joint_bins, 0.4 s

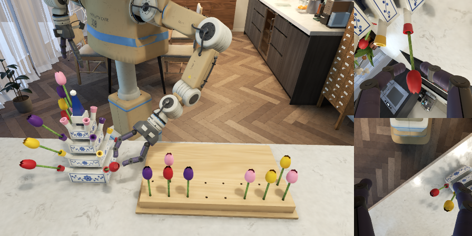R joints 116 -16 -90 87 -84 26 104, 282 37 340, 0 0 -100, 0 100 0, 126, tips 0 -74 146, 0 74 147. L joints 25 89 -85 103 26 -2 35, 391 493 155, 82 -19 -54, -25 74 -63, 23, tips 0 20 146, 0 -19 147. Torso joints 743. Base. Camera 678 1019 714, -59 -57 -57, -69 73 0

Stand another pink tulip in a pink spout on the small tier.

128 128 128 127 128 128 127 255 128 128 128 128 128 128 121 152 124 179 118 56 120 46 128 128 128 128 128 128 128 128 128 128
